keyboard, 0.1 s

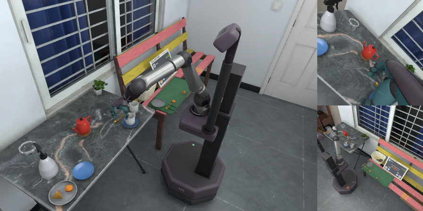R -158 806 913, 9 100 -1, -94 9 33, 55, tips 15 13 124, 24 83 126, 6 83 126, -10 40 65, -22 39 59. Base. Camera 1771, 4 62 79, 100 -7 0

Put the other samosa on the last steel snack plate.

> d7 f7 w22 e2
